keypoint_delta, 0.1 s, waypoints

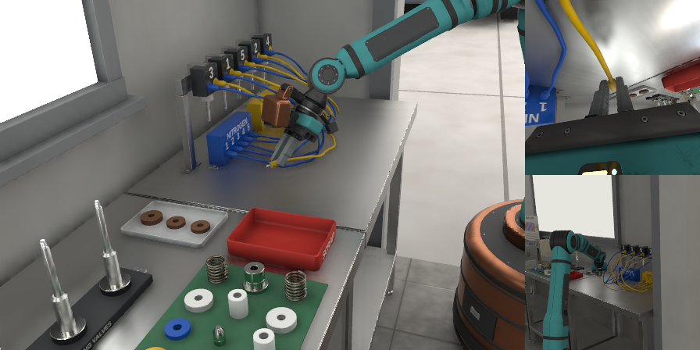R 11 495 1099, -54 76 -35, 54 0 -84, 13. Camera 1349, -2 44 90, 100 6 0

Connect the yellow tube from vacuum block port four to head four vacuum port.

R619478506495500527472500545
